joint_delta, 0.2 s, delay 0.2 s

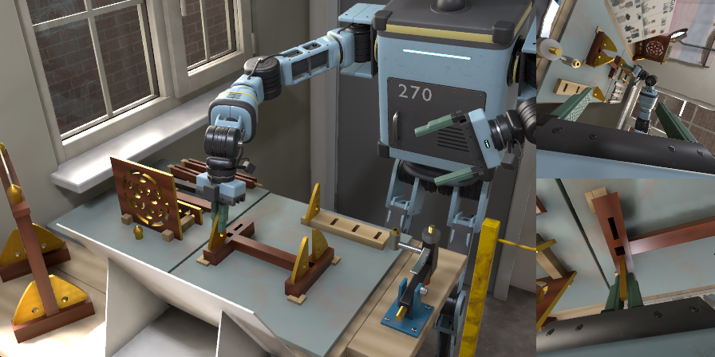R joints 94 30 -93 52 -96 71 -156, 653 -306 97, 20 0 -98, 1 100 0, 7. L joints 75 58 -57 118 -81 41 -107, 473 124 308, 37 -84 -41, 17 -37 91, 110. Torso joints 502. Base. Camera 1465 419 824, -71 -50 -49, -56 83 -5

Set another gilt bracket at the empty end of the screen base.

R494491500481504499485493 L502499501499500502500500 B500500500
